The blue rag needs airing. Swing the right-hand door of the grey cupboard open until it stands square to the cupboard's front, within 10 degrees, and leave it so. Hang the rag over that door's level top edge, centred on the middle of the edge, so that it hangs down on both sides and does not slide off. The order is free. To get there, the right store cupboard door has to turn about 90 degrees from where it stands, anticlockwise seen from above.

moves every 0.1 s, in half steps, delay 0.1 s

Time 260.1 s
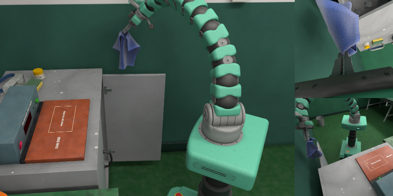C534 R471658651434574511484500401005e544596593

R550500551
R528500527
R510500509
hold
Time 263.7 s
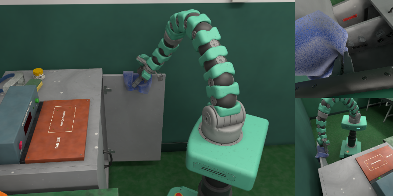C534 R485730626438579500500500400005e541625599

hold
hold
hold
hold
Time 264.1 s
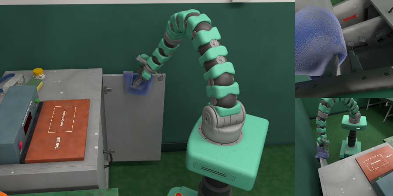C534 R485729626438579500500500400041e541625599

hold
hold
R500496500
R500490494e505494497
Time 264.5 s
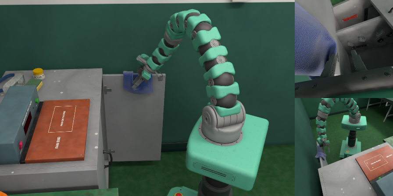C534 R485729626438579500500500400041e541625600

R502480480501502498500e506480485
R502466463501504498500e503464468
R501450451501504498500e499448452
R502436449499506498530e498436441
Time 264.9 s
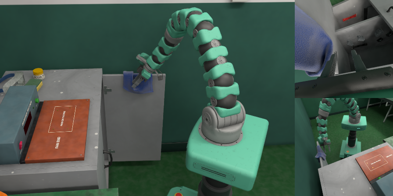C534 R485725623439579501499500400041e542621596

R501420452499506498500
R504420457499506498500
R502416465499506498500
R502424471499506498500
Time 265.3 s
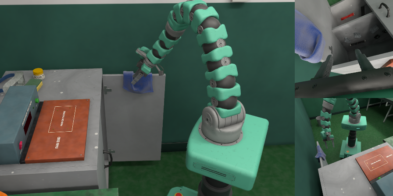C534 R486710613440580504494501400071e542606582

R502438478499504498500
R502460486
R502480492498500499500
hold
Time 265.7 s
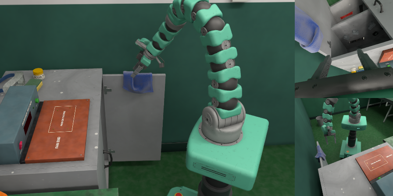C534 R486697608441581506490501400071e540596570

hold
R500498500
R500498500
R500498500
hold
R498498499
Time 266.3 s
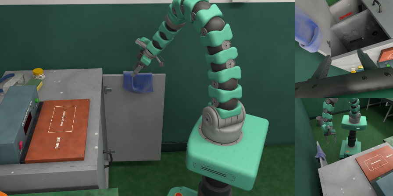C534 R486697608441581506490500400071e539596569

hold
hold
hold
hold
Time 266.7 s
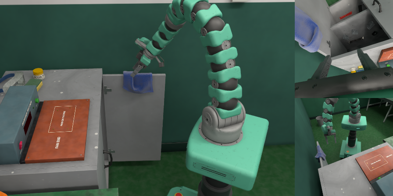C534 R486697608441581506490500400071e539596569

hold
hold
hold
hold
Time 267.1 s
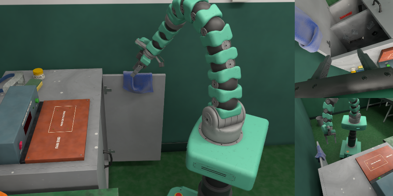C534 R486697608441581506490500400071e539596569

hold
hold
hold
hold
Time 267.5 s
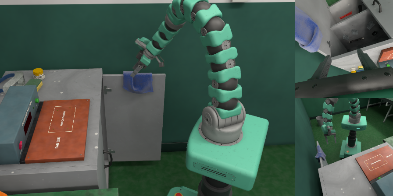C534 R486697608441581506490500400071e539596569

done
